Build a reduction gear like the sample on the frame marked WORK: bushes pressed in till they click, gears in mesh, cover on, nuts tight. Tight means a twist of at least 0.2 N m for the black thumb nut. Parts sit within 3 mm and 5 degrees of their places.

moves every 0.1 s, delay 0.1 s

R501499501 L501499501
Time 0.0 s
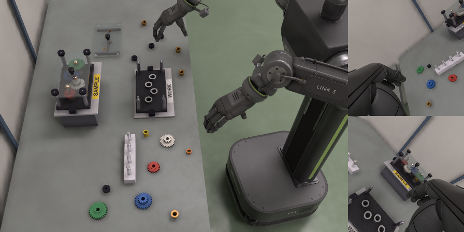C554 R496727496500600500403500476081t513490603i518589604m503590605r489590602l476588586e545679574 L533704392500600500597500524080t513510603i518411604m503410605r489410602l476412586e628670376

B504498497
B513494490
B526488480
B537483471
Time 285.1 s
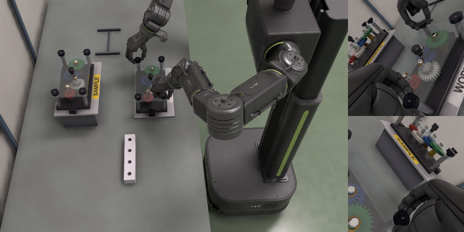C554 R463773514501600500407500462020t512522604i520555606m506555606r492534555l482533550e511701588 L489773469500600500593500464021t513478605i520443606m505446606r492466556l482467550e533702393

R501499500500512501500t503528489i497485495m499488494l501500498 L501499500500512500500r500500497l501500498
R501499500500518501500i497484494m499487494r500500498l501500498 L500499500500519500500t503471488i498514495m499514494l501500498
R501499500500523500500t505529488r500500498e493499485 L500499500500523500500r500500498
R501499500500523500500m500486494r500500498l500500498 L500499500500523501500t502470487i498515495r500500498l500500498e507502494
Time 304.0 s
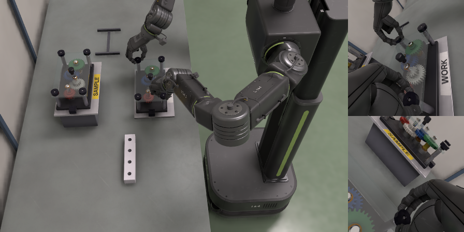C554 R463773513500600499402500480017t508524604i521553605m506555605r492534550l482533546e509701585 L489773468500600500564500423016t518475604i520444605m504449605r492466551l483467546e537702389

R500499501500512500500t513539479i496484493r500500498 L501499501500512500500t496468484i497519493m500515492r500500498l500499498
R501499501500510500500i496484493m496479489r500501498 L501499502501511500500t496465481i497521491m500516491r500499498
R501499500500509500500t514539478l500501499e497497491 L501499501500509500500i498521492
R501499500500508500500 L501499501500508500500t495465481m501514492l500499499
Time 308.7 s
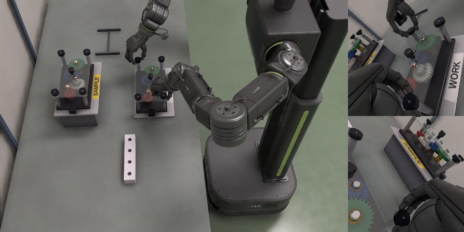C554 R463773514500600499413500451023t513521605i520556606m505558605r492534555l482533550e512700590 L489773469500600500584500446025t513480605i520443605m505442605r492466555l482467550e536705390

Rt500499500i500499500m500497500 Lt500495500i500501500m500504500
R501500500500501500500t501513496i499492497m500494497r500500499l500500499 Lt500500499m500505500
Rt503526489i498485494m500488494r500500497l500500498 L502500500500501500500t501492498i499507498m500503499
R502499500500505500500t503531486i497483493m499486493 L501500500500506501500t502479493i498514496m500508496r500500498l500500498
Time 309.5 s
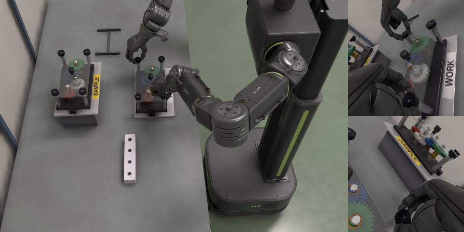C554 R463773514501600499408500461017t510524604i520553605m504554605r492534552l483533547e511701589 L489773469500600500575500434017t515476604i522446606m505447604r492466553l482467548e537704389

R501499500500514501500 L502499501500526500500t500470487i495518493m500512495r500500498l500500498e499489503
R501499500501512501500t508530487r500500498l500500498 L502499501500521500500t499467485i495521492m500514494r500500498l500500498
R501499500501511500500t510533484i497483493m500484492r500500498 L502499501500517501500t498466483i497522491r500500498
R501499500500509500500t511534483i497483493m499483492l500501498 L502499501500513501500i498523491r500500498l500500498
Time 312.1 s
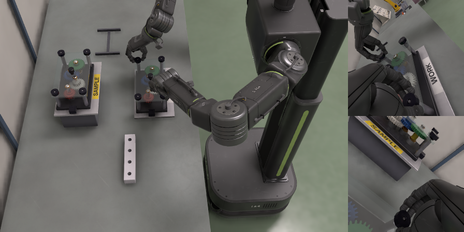C554 R463773513500600499400500497022t507521604i516556606m502555605r491536547l482535542e508701582 L489773469501600500536500407021t520478605i522445606m506444605r491464547l482465543e536704390

Rt504494500i502505500m502509500 Lt495506500i499492499m499491500r500501503l500501502
Rt503497500i503503499m503507500r500498506l501498505 Lt495504500i498494499m499495500r500502506l501502505
Rt502500500m502501500r500500503l500499502 L501499501i498499500m499501500l500501503
Rr500500503 L501499501t498499500r500500503
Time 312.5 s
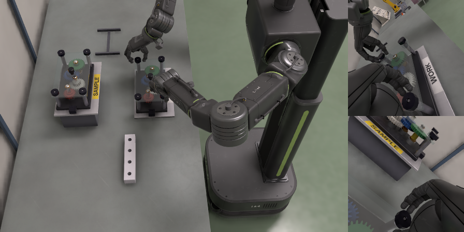C554 R463773513500600499400500497035t511515604i518562606m504563605r491535550l482534546e508701582 L489773469500600500535500406035t515484604i521438605m506436605r491465550l482466545e536704389

Rt501501500i501500500r500500502l500500501 Lr500500502l500500501
L501499501l501500501
Rr500500502 Lr500500502
Rl501500501 Ll500500501
Rr500500501l501500501 L501499501l500500501
Rl500500501 Ll500500501
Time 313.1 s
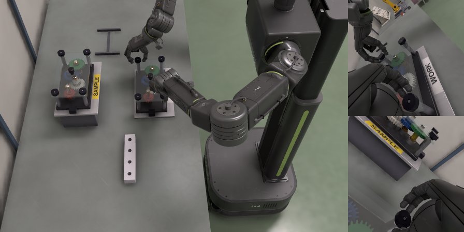C554 R463773513500600499400500497033t512517604i520562605m505562605r491534555l482533549e508701582 L489773469500600500535500406032t513483604i520438605m505439605r491466555l482467549e536704390

Rr500499501l500500502 Ll500500501
hold
R501500500500498500500 L501499500500497500500
R501500500500488500500 L501499500500484500500l501500501
R501500500500477500500 L502500500499468499500e502493500
R501499501500468500500 L502499501499457500500
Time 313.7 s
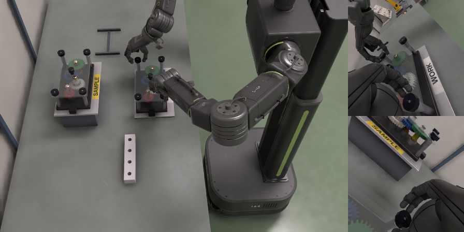C554 R463773513500600499400500494033t512517604i520562605m505562605r491534556l482533550e508701583 L489773469500600500540500408032t513483604i520438605m505439605r491466555l482467550e536703390

R501499502500466500500e509498517 L501498502500454500500
R501498501500475501500 L500498502501465501500
hold
L500499500501492501500
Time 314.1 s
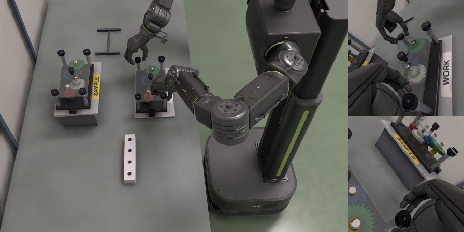C554 R463773513500600500408500460033t512517604i520562605m505562605r491534556l482533550e511700588 L490773469501600499577499436032t513483604i520438605m505439605r491466555l482467550e536703390

hold
hold
hold
R501500502500499500500t500504500i500496500m500496500 L501500501t500495500i500504500m500504500
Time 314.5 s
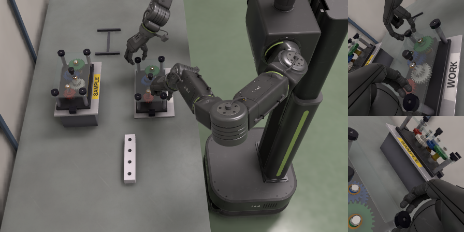C554 R463773513500600500410500456033t512517604i520562605m505562605r491534556l482533550e511700589 L489773469500600500581500441032t513483604i520438605m505439605r491466555l482467550e536704390

R501500504 L502501501
Rt500504500i500496500m500496500 Li500504500m500504500
Rt500504500i500496500m500496500 L502500500t500496500i500504500m500504500
Ri500496500m500496500 Lt500501500i500504500m500504500
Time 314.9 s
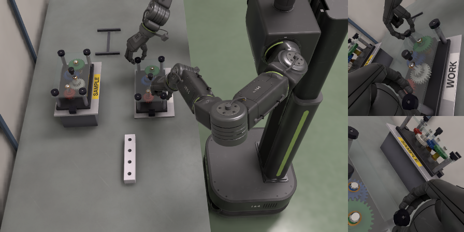C554 R463773514500600500410500456025t512520604i520558605m505558605r491534556l482533550e511700589 L489773469500600500581500441024t513479604i520442605m505443605r491466555l482467550e536704390

Rt500503500i500495500m500496500 Li500504500m500504500
Rt500499500i500499500m501500500 Li500502500m500499500
R501499500500502500500t501513497i499494498m500495498r500500499l500500499 L501499500500501500500t501486497i499505499m500505498r500500499l500500499
R501499500500506500500t503526491i498488496m500489495r500500497l501500498 L501499500500506500500t503472490i498512496m500511495r500500497l500500498
R501499500500512500500t504535484i498482493m499484492 L501499500500512500500t503469487i498514495m499514494
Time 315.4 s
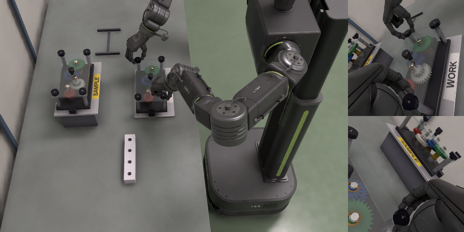C554 R463773514500600500410500456021t513522604i520556605m505555605r491534556l482533550e511700589 L489773469500600500581500441021t513479604i520445605m505445605r491466555l482467550e536704390

R501499500500520500500t504533484l501500498 L501500500500519500500i498515494l501500498
R501499500500525500500t505533484i497481493m499483492r500500498l501500498 L501500500500525500500t502470487i497516494m499515494r500500498l501500498
R501499500500527500500r500500498e492499484 L500499500500527500500r500500498
R500499500500526500500t508533484r500500498l500500498 L500499501500526501500i497518493r500500498l500500498
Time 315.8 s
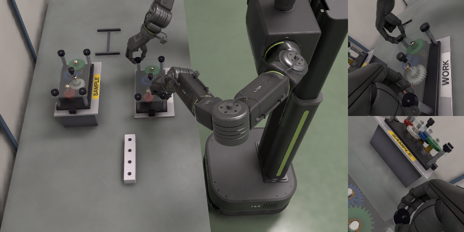C554 R463773514500600500404500473016t510525604i522554605m504554604r491534553l482533548e510701587 L490773469501600500569500427017t515475604i520445605m504446604r491466552l483467547e537703389

R501499501500522501500i496483493r500500498l500500498 L501499501500521501500t499467484i498520492m501515493r500500498l500500498
R501499501500517501500 L501499501500517501500t497467484m501514493r500500498e497500503
R501499500500513500500t512533483m501485493r500500498l500500498 L501499501500513500500m501513493r500500498l500499498
R501499500500510500500 L502499501500511500500t494467484r500499498
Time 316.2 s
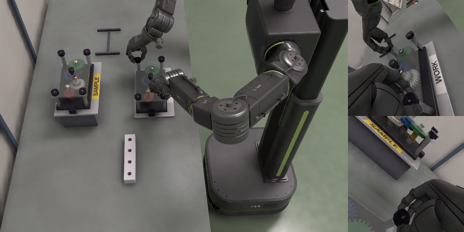C554 R463773514500600499400500499015t507525604i521554605m503552604r492533550l482533545e508701582 L489773469500600500548500412015t519475604i521446605m503449604r492466550l482467545e537702390

R501499499500509500500 L501499501500509500500i496517493
R501499499500507500500t513533483i496481492r500501498l500501499 L500499500500508500500
R501499499500507500500 L500499500500507500500t493467484m501514493r500499499l500499499
R501499499500506500500t515533483 L500499500500506500500
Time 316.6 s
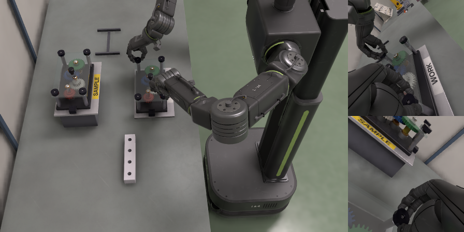C554 R463773514500600499401500511015t506526603i519554605m504552604r492534548l482534544e507701580 L490773469500600500537500407015t519475604i519447605m503448604r492465548l482466544e536703390

Lt492467483r500499499
hold
Lt490467483
Rt514533483m500491496r500501499l500501499
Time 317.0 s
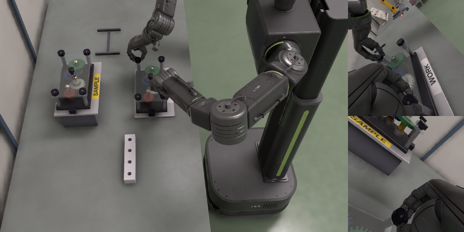C554 R463773515500600499401500516013t508526603i517555605m504549603r492534548l482534543e507701579 L490773470501600500533500406015t519475604i518447605m504448604r492464547l482465543e536704390

hold
Lt489467483
R501499496500500500500t508518494i500489497m500496498 L499500499500501501500t495483494i500508497m501508497
R500499496500501500500t499500500i500499500m500499500r500499501l500499501 L499500499500502501500t501500500i500500501m500501500
R500499496500502500500t500499500i500501500m500501500 Lt500501500i500499500m500499500
R501499496500502500500t500499500i499501500m500501500 L500500499500503500500t499501500i499498500m500498500
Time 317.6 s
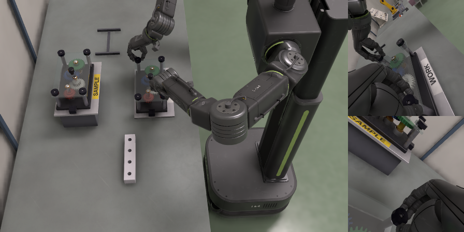C554 R463773515500600500401500517016t508524604i517556605m504550604r492534547l481534543e507701579 L489773470500600500532500405017t520477604i519446605m504448605r492464547l482465543e536704390

R502499497500502500500t502499500i499502500m500502500 Lt498501500i499498500m500497500
Rt502499500i500503500m500502500 Lt498502500i500498500m500497500
Rt504493500i501508500m501508500r500500502l501500501 Lt495507500i500492500m500493500r500500501l500501502
Rt505492500i502507500m501509500r500501504l501499504 Lt493506500i501491500m501494501r500502505l501502503
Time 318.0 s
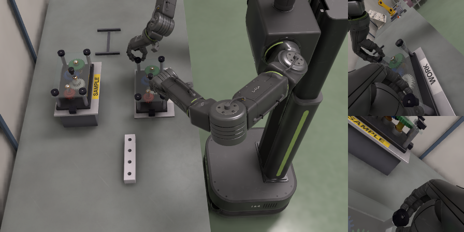C554 R463773514500600500402500519022t508522604i517558605m504554604r492534548l481534543e506701578 L489773469500600500530500405023t520479605i518444605m504444605r492464547l482465543e536705390

Rt505494500i502503500m502510500r500500504 Lt494504500i501494500l500501503
Rt502499501i502499500m501505501 Lt497500500i501500500r500501503
Rm500500501r500500502 Lt499499500i501502500m501499500r500500502l500500501
Rr500500502l500500501 Lr500500502l500500501
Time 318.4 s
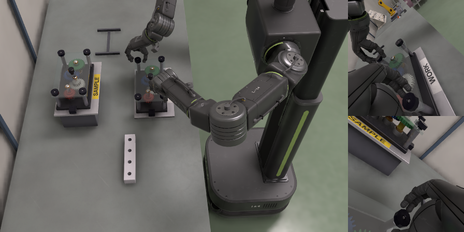C554 R463773514500600500402500519035t513515604i519563606m506564605r492534552l482533547e506701578 L489773469500600500530500405033t513484605i519437605m505439606r492466552l482466546e536705390

Rt500501500l500500501 Ll500500501
R500499501r500500502l500500501 Lr500500502l500500501
Rl500500501 Lt499500500r500500502l500500501
Rl500500501 Ll500500501
Rr500500501l500500502 Ll501501503
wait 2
